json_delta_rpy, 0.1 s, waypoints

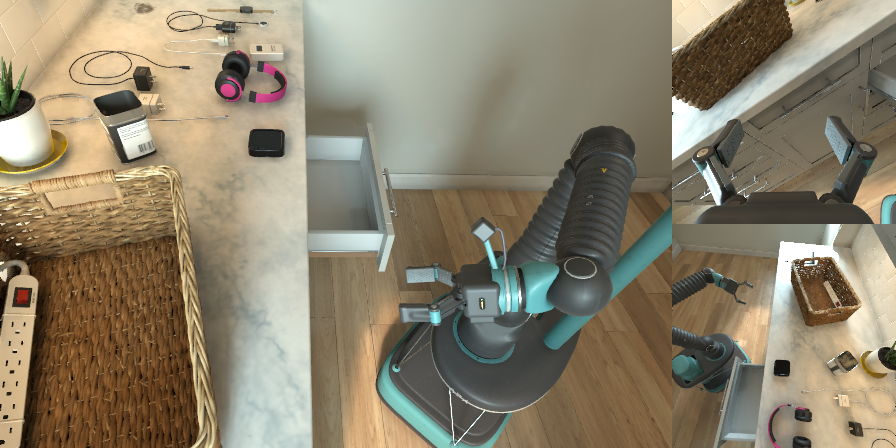R 461 -129 962, 52 -78 -34, -83 -38 -40, 96. Camera 808 -12 1485, -54 -40 -74, -66 75 8

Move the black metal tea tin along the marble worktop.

{"arm": {"position": {"x": -2.8, "y": -101.9, "z": 20.6}, "rotation": {"roll": -3.8, "pitch": -4.5, "yaw": -0.9}}}
